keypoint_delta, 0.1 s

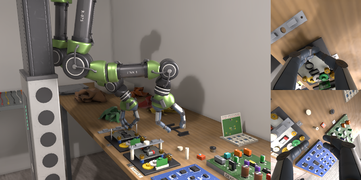R 150 382 1012, 41 91 -1, 91 -41 -9, 37, tips 0 -28 145, 12 27 146, -12 26 146. L -39 484 1298, 0 100 0, 99 0 -12, 0, tips 0 7 142, 12 1 142, -12 -13 147. Base. Camera 1330, 0 22 98, 100 2 0

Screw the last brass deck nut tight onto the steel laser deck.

R500500500504498499496502500t500500500i500500500m500501500 L499502499499501499500501501t500485492i500507496m500520491
